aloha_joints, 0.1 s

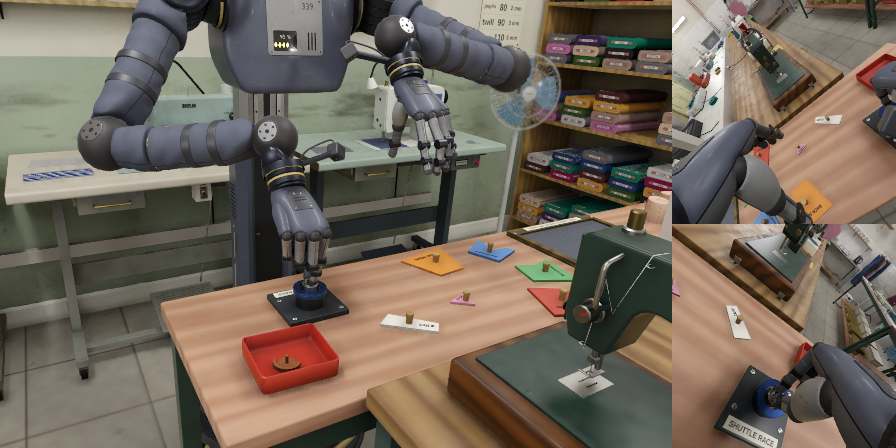R joints 29 32 -50 107 14 -75 52, 522 -135 62, 2 1 -100, 100 2 2, 0, tips 14 39 124, 16 53 126, 6 45 67, -10 41 59, -21 41 54. L joints 66 34 -76 126 37 -98 81, 460 77 215, 1 0 -100, -100 0 -1, 96, tips 15 12 123, 21 -106 124, 4 -106 125, -13 -107 122, -28 -104 102. Torso joints 754. Camera 1188 -438 434, -83 43 -36, 44 90 4
[1.149, 0.599, -1.319, 2.206, 0.639, -1.713, 1.419, 1.00, 0.015, 0.012, 0.123, 0.021, -0.106, 0.124, 0.004, -0.106, 0.125, -0.013, -0.107, 0.122, -0.028, -0.104, 0.102, 0.500, 0.565, -0.872, 1.866, 0.243, -1.307, 0.908, 0.00, 0.014, 0.039, 0.124, 0.016, 0.053, 0.126, 0.006, 0.045, 0.067, -0.010, 0.041, 0.059, -0.021, 0.041, 0.054, 0.754]

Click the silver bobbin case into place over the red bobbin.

[1.154, 0.597, -1.315, 2.203, 0.646, -1.715, 1.415, 1.00, 0.015, 0.012, 0.123, 0.021, -0.106, 0.124, 0.004, -0.106, 0.125, -0.013, -0.107, 0.122, -0.028, -0.104, 0.102, 0.503, 0.564, -0.868, 1.867, 0.248, -1.315, 0.903, 0.00, 0.016, 0.045, 0.123, 0.017, 0.047, 0.123, 0.006, 0.045, 0.067, -0.010, 0.041, 0.060, -0.021, 0.040, 0.055, 0.751]
